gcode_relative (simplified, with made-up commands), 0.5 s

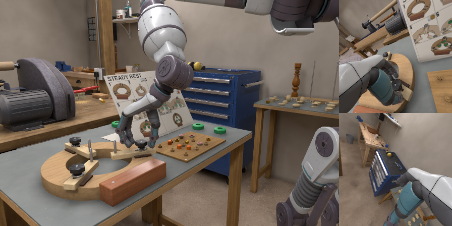R 599 53 573, 0 0 -100, 100 0 0, 119, tips 21 -14 152, 30 130 154, 6 130 155. L -83 715 81, 1 0 -100, -28 -96 0, 51, tips 22 -22 153, 34 -93 155, 9 -94 155. Base. Camera -887 663 373, 97 -5 -24, -5 -100 0

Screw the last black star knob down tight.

T2 G91 G1 X-0.8 Y0.6 Z0.5 A0.0 B-0.1 C56.2 S50.7
